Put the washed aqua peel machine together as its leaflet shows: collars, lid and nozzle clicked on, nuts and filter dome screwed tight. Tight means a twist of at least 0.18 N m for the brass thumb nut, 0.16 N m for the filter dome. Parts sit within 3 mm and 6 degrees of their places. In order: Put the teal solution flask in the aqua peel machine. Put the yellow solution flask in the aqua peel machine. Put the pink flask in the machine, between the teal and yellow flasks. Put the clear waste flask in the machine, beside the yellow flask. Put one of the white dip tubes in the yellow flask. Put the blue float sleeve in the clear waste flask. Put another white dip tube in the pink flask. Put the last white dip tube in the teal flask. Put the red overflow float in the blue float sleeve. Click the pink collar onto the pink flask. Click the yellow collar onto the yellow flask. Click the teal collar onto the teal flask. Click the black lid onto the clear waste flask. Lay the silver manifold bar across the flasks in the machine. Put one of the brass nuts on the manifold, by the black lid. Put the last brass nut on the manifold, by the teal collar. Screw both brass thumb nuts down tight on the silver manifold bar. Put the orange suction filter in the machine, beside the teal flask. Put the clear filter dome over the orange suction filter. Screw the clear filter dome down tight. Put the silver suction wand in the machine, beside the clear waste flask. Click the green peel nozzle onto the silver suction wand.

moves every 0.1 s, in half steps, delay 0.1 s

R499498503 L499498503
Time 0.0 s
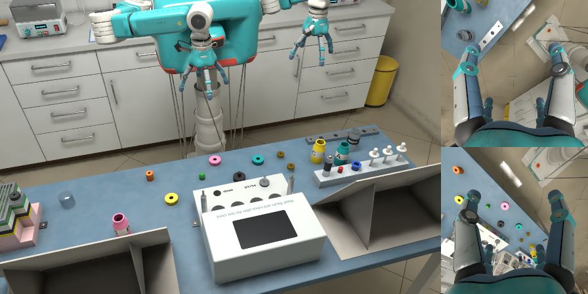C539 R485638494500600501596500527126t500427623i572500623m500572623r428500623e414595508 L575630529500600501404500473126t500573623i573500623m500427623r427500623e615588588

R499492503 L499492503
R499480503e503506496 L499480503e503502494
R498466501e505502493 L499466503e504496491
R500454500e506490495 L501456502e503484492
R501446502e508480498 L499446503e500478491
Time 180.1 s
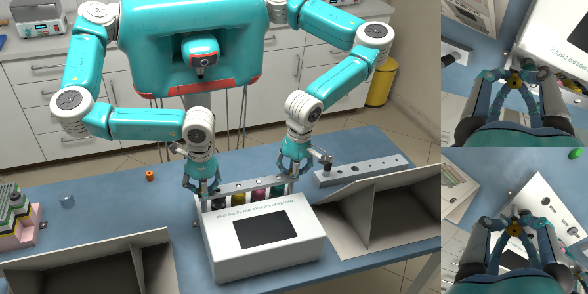C539 R486668410499600501600501509017t500485621i515500621m500515621r485500621e414611420 L547668426500600501479501402018t500516621i516500621m500485621r485500621e599597473

R499492503499612498500e500514504 L496494502498612501500t500473480i464500469m500535470r536500470
R499494503498612501500e500514504 L496494502498612501500
R499492503500612500500 L496494502500612500500r535500470
R499492503500612500500t500524484i467500475m500468477r533500474 L496492502500612500500
R499492503500612500500 L496492502498612501500e498484496
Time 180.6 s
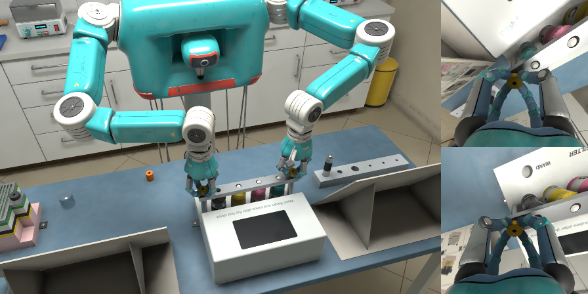C539 R486668410499600501556502417017t500485621i515500621m500515621r485500621e414617422 L547668426500600501404500471018t500516621i516500621m500485620r485500621e599595472

R499494503498614501500 L496492502498614501500
R499494503498614501500m500468476 L496494502500614500500
R499494503499612498500e503520510 L496494502500612500500
R498494501499612498500t500525482i466500472m500467474r535500472 L496492502500612500500
R498492501500612500500 L497492504500612500500
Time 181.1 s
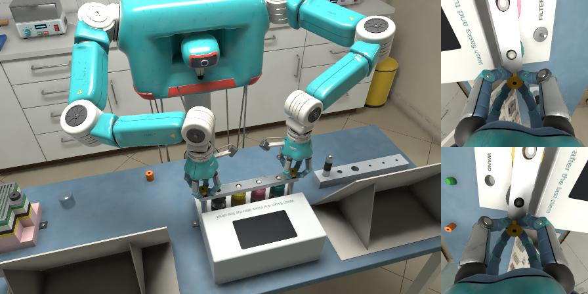C539 R486669410499600501454501411017t500485622i515500621m500515621r484500622e415623425 L547668426500600500429500570017t500516621i515500621m500485620r485500621e598593472

R498492501500612500500 L497494504501612502500
R498494501498608501500 L497494504500610500500
R498494501498592501500t500528479i463499467m500464469r538499466 L497492504500594500500
R498492501500572500500 L497492504500572500500
R498492501500540500500i463499468 L497492504500540500500
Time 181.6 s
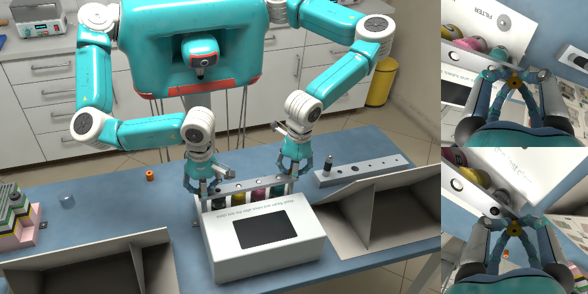C539 R486669410499600501400499491017t500485621i515500621m500515621r484500622e418631430 L547668425500600501522499598018t500516621i515500621m500485620r485500621e598592472

R498492501498514501500
hold
hold
R498492501500492500500t500522486i470499478m499471479r531499477 L497492504500492500500t500479487i470500479m500529479r529500480
R498492501500478500500t500508496i488500494m500489494r512500494 L497492504500480500500t500492497i488500495m500511495r511500495
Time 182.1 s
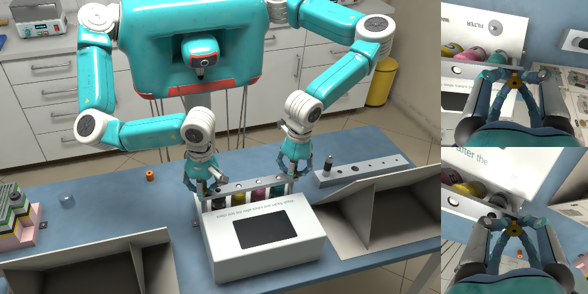C539 R486669410499600501400499510017t500485621i515500621m500515621r484500622e419632431 L547668425500600501539499592018t500516621i515500621m500485620r485500621e598592471

R498492501499450498500t500499500i501500500m500501500r499500500 L497494504500452500500t500501500i501500500m500499500r499500500
R499494503499422498500t500498500i502500500m500502500r498500500 L497494504500424500500t500502500i502500500m500498500r498500500
R499494503500400500500t500497500i503500500m500502500r498500500e490468480 L497496504500402500500t500503499i503500499m500497499r498500499
R499496503500386500500t500497500i503500500m500503500r497500500 L499496503500388500500t500503499i504500499m500497499r498500499
R499498503500382500500t500491500i509500500m500508500r492500500 L499498503500384500500t500507501i508500501m500492501r493500500
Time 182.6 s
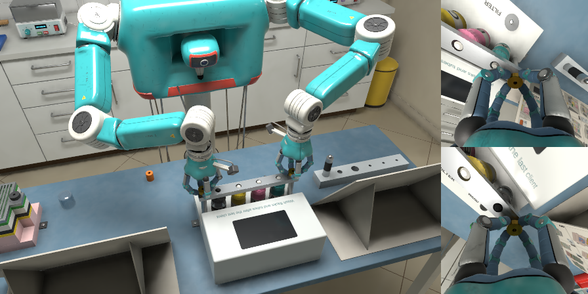C539 R486668410499600501410500456024t500481622i518500622m500518622r481500622e417628428 L547667426500600500485499599024t500519622i518500621m500482621r481500622e598592472

R499498503500382500500t500492501i508500501m500509501r491500500 L500498504500384500500i508500502m500490502r492500501e500500500
R499498503500382500500m500507501r494500501 L502498504500384500500t500505501m500493502
R499498503500382500500i503500501 L501496502500384500500t500503501i504500501r497500501
R499498503502382499500 L501498502500384500500
R498496501500382500500i501500500 L499498503500384500500
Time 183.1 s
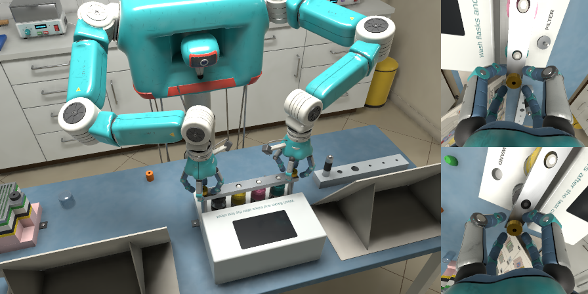C539 R486668410499600501501501400041t500473623i526500623m500527623r473500623e415620424 L547667426499600500405499532041t500526623i526500623m500473623r473500623e599593472

R499496503500382500500 L498496501500384500500
R501496502500382500500 L498496501500384500500
R501498502500384500500 L501498502500386500500
R499498503500382500500e502474490 L501498502500384500500
R499496503500382500500 L499496503500384500500e500502500
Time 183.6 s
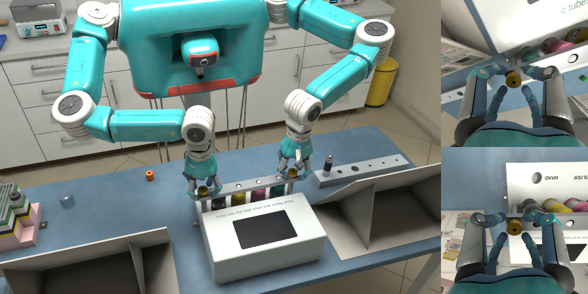C539 R486668410500600501591501457042t500472623i527500623m500527623r472500623e414614421 L547667426500600500429500430042t500527623i527500623m500473623r472500623e599596473

R499496503500382500500 L499496503500384500500
R499496503500382500500 L499496503500384500500
R499498503500382500500 L499498503502384499500
R501496502500382500500 L498498501502386499500
R498498501500384500500t500504500i496500500m500497501r505500500 L500498500500386500500t500496500i496500500m500503500r504500500
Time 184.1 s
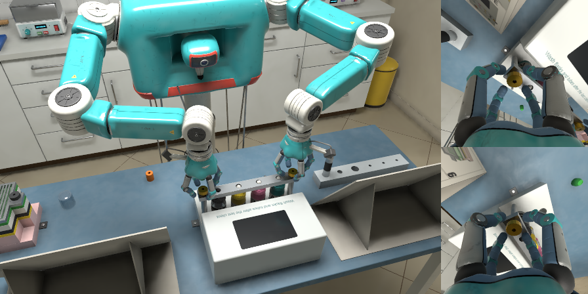C539 R486668410499600501578500563042t500472623i527500623m500527623r472500623e414609420 L547667426500600501531501405042t500527623i527500623m500473623r472500623e599597473

R498498501500396500500t500512500i488500500m500489501r513500500 L501496502500396500500t500488500i488500500m500511500r511500500
R501496502500418500500t500512500m500489500 L499496503500418500500t500488500i488500500m500511500r511500500
R501496502500476500500t500504499i495500499m500494498r506500498 L499498503500478500500t500494500i495500500m500510500r507500500
R499498503500538500500t500513493i481500490m500480490r520500489 L497498504500542500500t500500499i495500500m500505500r505500500
R499498503500580500500t500523484i467500476m500468477r533500475 L497498504500586500500t500492496i490500495m500508496r509500496e498490496
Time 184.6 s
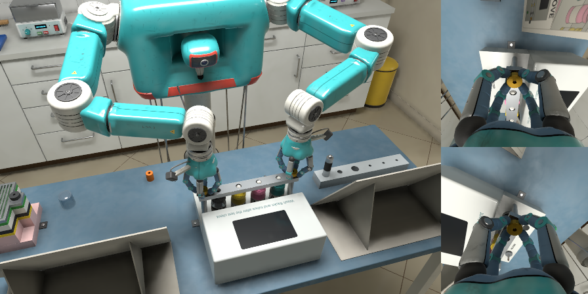C539 R486668409499600501512499599024t500482624i519500624m500519623r482500624e414606419 L547667426500600501587501451023t500518624i519500624m500482623r481500623e599600474

R499496503500602500500t500530478i460500465m500462467r540500465 L499498503500608500500t500479489i473500484m500523485r525500485
R499494503500610500500m500463468e501508502 L498496501500614500500t500470481i463500470m500533473r535500472
R499494503500610500500i462500467 L498494501498616501500t500469477i461500466m500535469r537500467
R499494503498610501500 L498494501498616501500t500470478i462500467m500535470r536500469
R499494503498610501500 L496494502498616501500t500471479i463500468m500534471r535500470
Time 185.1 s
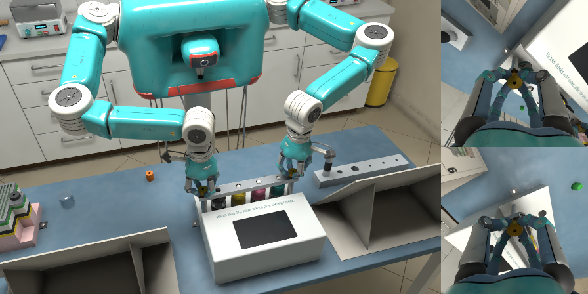C539 R486669409499600502586500550018t500484621i516500622m500516621r485500622e414609420 L547668426500600501509501400017t500516623i516500622m500485622r485500622e599597473

R499494503500610500500 L496494502500616500500m500534472
R499494503500610500500 L496494502500614500500
R499494503500612500500 L496494502498598501500e498486496
R499494503500608500500 L496494502498576501500
R499494503498592501500 L496494502500542500500
